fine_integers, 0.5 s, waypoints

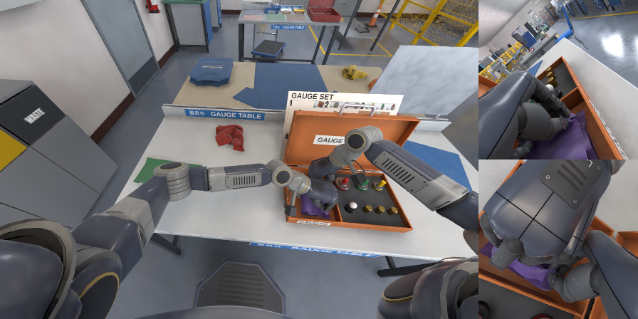R 445 -279 48, -4 -40 -92, 9 91 -40, 0, tips 17 43 122, 23 58 125, 6 55 125, -10 43 56, -22 42 51. L 358 -270 49, -3 -40 -92, 9 91 -40, 0, tips 13 -38 125, 23 -47 125, 6 -49 125, -10 -43 56, -22 -42 51. Base. Head 5 52. Camera 109 5 607, 61 5 -79, 9 -100 0
44544,-27883,4760,-1455,-30551,6420,0,1749,4257,12202,2307,5783,12520,553,5493,12458,-971,4303,5580,-2206,4195,5065,35800,-27030,4895,-1451,-30576,6394,0,1344,-3754,12529,2338,-4741,12473,613,-4935,12528,-1026,-4302,5614,-2181,-4155,5111,0,0,0,878,9080

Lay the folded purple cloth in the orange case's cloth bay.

44516,-27545,3389,-1422,-30555,6316,0,1833,6035,11400,2105,4496,12012,521,4492,11941,-980,4324,5572,-2175,4197,5059,35737,-26706,3433,-1451,-30560,6377,0,1845,-6808,11178,2000,-3729,12018,443,-3708,11837,-1061,-4269,5579,-2134,-4130,5134,-6,15,-3,881,9077
